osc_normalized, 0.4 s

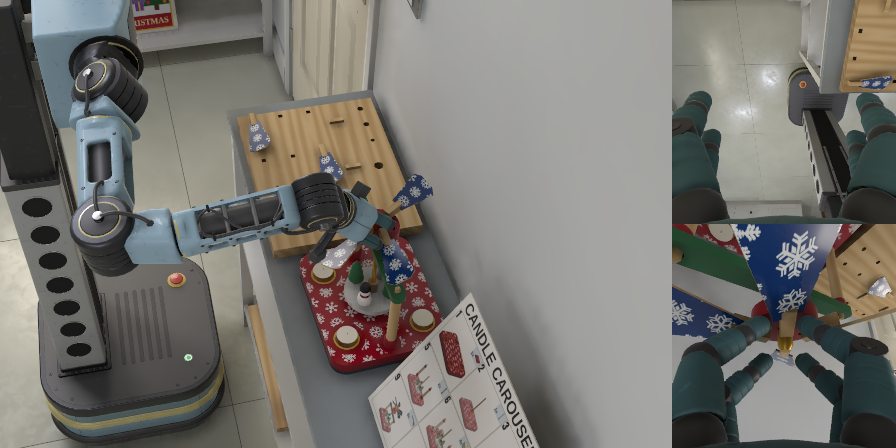R 457 -457 264, 51 38 -77, -58 81 2, 21, tips 19 -19 131, 19 19 131, -19 18 131, -19 -18 131. L 402 254 320, 0 0 -100, 0 -100 0, 112, tips 19 66 131, 19 -66 131, -19 -66 131, -19 66 131. Base. Camera 125 -1450 1475, 17 63 -76, 97 -22 4

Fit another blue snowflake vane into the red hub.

[-0.010, 0.064, 0.196, 0.001, 0.002, 0.027, 0.63, 0.000, 0.000, 0.000, 0.000, 0.000, 0.000, 0.000, 0.000, 0.000, 0.000, 0.000, 0.000, 0.000, 0.000, 0.000, 0.000, 0.000, 0.000, -1.00, 0.000, 0.000, 0.000, 0.000, 0.000, 0.000, 0.000, 0.000, 0.000, 0.000, 0.000, 0.000, 0.000, 0.000, 0.000]
